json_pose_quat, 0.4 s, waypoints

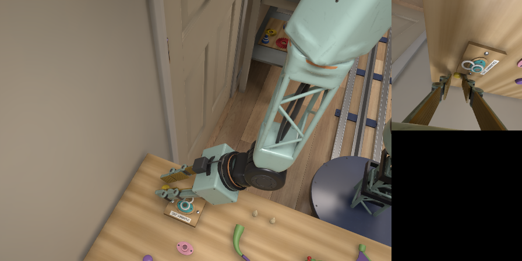R 714 529 31, 70 12 -70, -17 99 0, 36. Camera 479 838 854, 24 -52 -82, -91 -42 0
{"arm": {"position": [0.714, 0.529, 0.031], "rotation": [0.384, -0.080, 0.919, 0.034], "gripper": 0.036}}

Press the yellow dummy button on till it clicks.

{"arm": {"rotation": [0.381, -0.080, 0.921, 0.032], "gripper": 0.000}}
